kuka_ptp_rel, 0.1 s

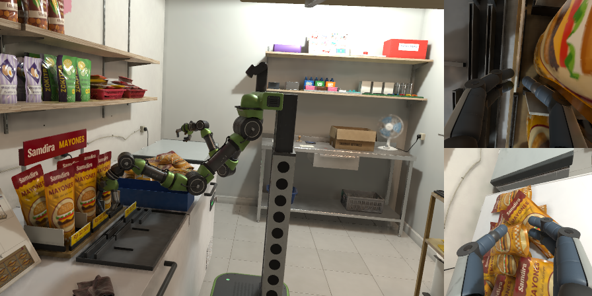R joints 29 20 127 12 -69 132, 588 -524 1104, 49 -60 -63, -87 -26 -43, 34, tips 0 -26 146, 12 25 146, -12 25 146. L joints 26 37 78 2 -74 148, 668 545 912, -4 32 -95, 100 1 -4, 13, tips 0 16 145, 12 -15 146, -12 -14 146. Torso joints 548. Base. Camera 14 1954 1477, 11 -98 -17, -99 -12 6

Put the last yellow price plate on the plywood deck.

R: GRIP(34.3)
L: PTP_REL {A1 0.24, A2 -0.18, A3 2.12, A4 0.14, A5 -1.94, A6 -0.12}
L: GRIP(13.5)
